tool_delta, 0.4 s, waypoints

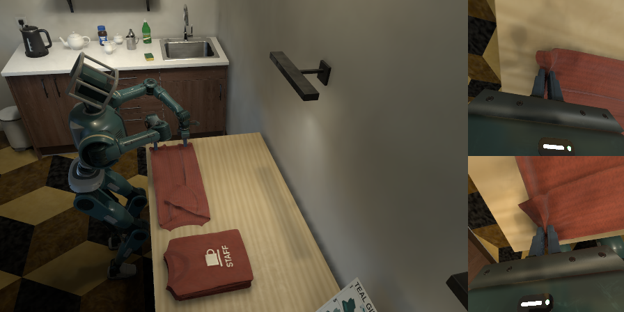R -418 1283 1655, 1 100 2, 24 1 -97, 8. L -243 1282 1702, 0 100 1, 24 1 -97, 8. Base. Camera 1318, 3 62 78, 100 -5 0

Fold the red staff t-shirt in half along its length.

R501516451504500500498 L500516453504500500498 B500500500
